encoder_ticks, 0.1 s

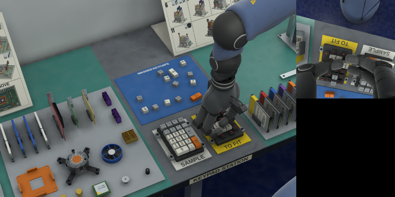R joints 109 19 -114 123 -66 6 84, 586 5 896, 1 0 -100, -29 96 0, 6, tips 0 -16 159, 15 8 159, -15 16 161. Torso joints 655. Camera -237 438 1964, 67 -19 -72, -31 -95 -3
3293,2265,749,3443,1299,2114,3006,6,0,-16,159,15,8,159,-15,16,161,655

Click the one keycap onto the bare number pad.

3293,2265,750,3443,1298,2118,3003,0,0,-13,157,15,8,158,-15,11,158,655
